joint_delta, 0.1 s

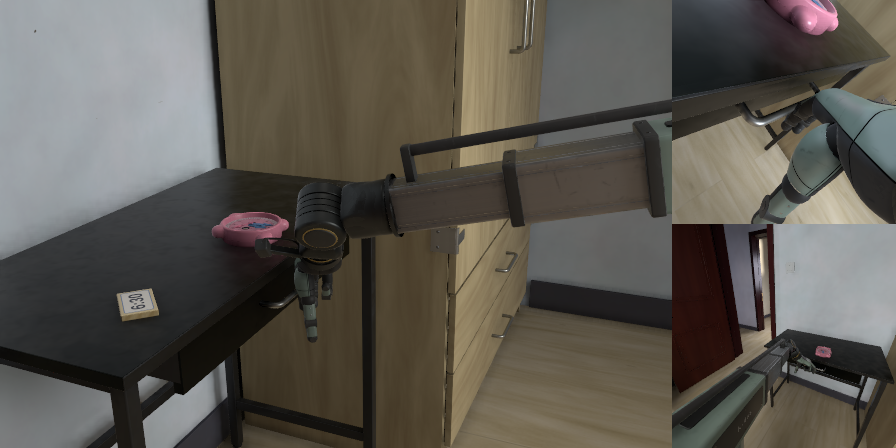R joints -56 78 135 125 -37 -69 82, 525 519 13, 0 0 -100, 96 -27 0, 96, tips 15 -13 123, 24 99 125, 6 106 126, -10 40 66. Torso joints 496. Camera -449 830 521, 89 -33 -33, -35 -94 -2

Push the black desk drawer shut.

R499501496496500500498499t500500500i501500500m500499500r500500500
